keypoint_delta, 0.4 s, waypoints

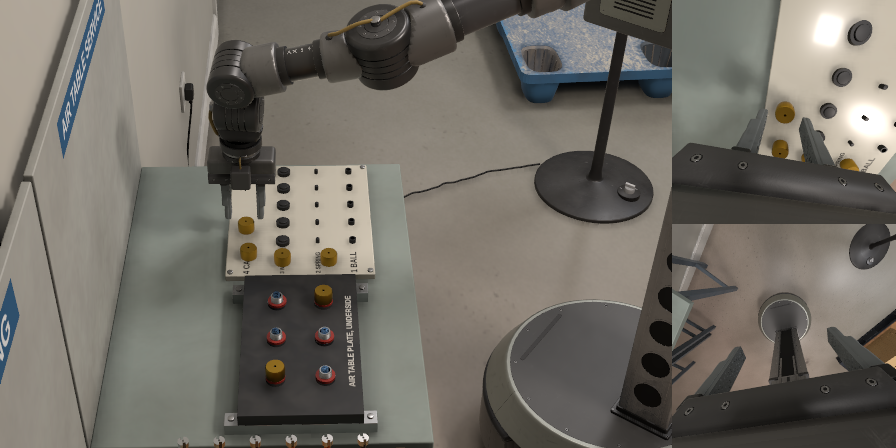R 426 851 1984, 0 100 0, 60 0 80, 110. L -151 1183 1501, 0 100 0, 100 0 0, 44. Camera 2088, 0 63 78, 100 -1 0

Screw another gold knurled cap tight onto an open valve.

R500500501500500499500500499 L501525500500500501500500501
